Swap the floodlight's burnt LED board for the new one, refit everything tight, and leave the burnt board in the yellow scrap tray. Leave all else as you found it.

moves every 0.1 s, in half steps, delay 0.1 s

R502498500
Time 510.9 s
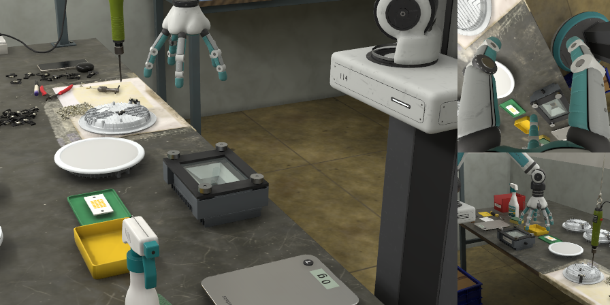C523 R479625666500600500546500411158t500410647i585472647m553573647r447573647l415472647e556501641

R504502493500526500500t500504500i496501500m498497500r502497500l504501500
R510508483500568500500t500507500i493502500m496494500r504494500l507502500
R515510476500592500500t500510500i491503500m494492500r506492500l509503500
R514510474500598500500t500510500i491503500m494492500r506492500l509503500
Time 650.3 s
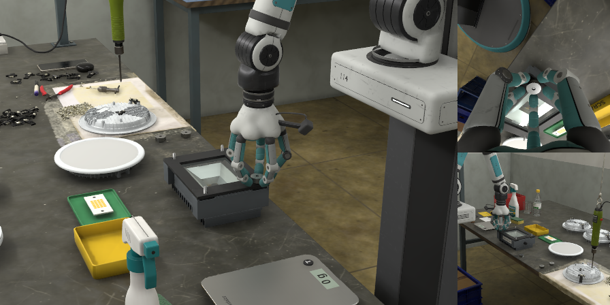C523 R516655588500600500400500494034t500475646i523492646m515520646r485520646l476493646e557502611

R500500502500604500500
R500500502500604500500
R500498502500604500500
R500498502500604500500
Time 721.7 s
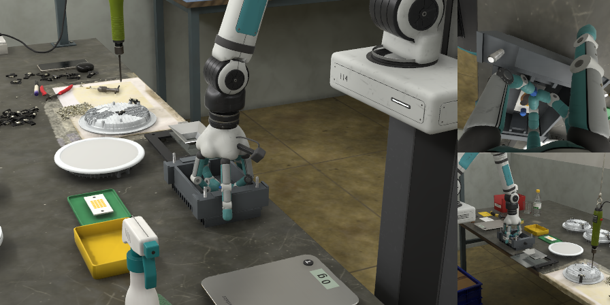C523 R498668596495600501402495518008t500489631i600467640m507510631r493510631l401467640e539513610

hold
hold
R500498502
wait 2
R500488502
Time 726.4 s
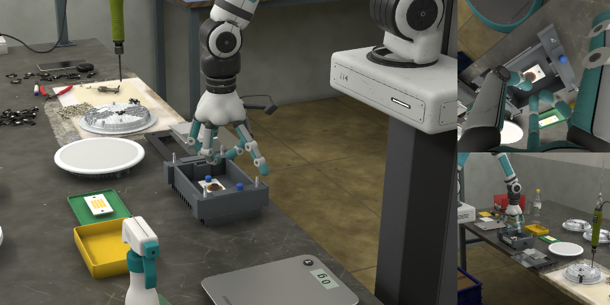C523 R497652601500600499414500449019t500483633i612463629m510514633r490514633l388463629e550504617

R477504541500452502500
R485506530500462500500
R491510521500472500500
R497506511500486502500
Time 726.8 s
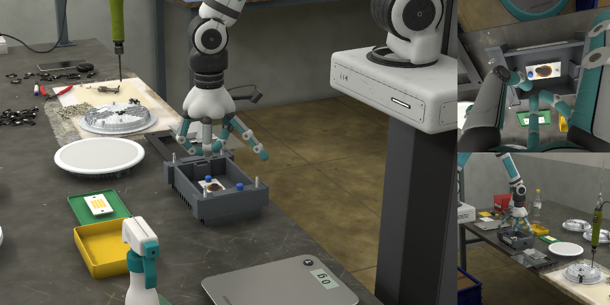C523 R492653609500600500437500422019t500483633i612463629m510514633r490514633l388463629e547505621

R499500504500496502500
hold
hold
hold
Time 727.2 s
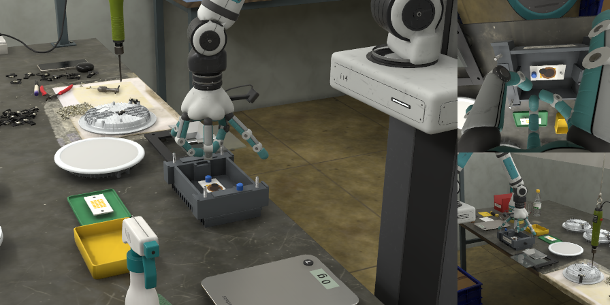C523 R491654611500600500445500417019t500483633i612463629m510514633r490514633l388463629e546506621

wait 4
R502508500t500501500m500499500
R502520500t500503498i499501501m499498498r502498498l501501501
R500530502498500500500t500501500i501500500m499499500r501499500l499500500
R500534502497500503500t500502499i500500501m499498499r501498499l500500501
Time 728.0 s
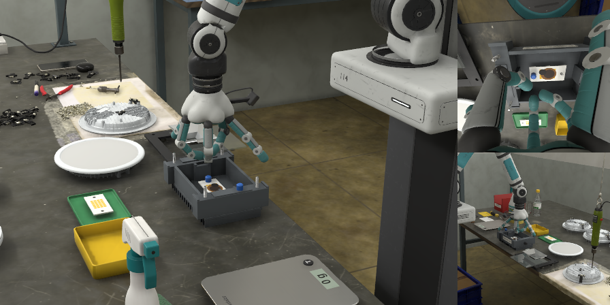C523 R491657611500600500445500417017t500484632i612464630m510514632r490514632l388463630e544507621

R502540501495500503500t500505497i495501504m497496498r502496498l505501504
R502544501495500503500t500500501i499500500m500500501r500500501l500500499
R503538503497500503500i502499498l498499498
R502524501t500497502i504499497
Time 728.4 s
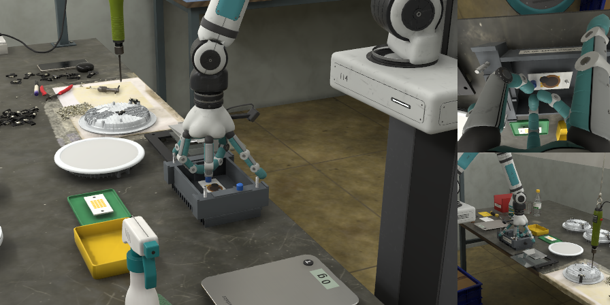C523 R491664611498600497445497417011t500487630i609464633m508511631r492511631l390464632e537512620

R502510501i504499496
hold
R500500500
hold
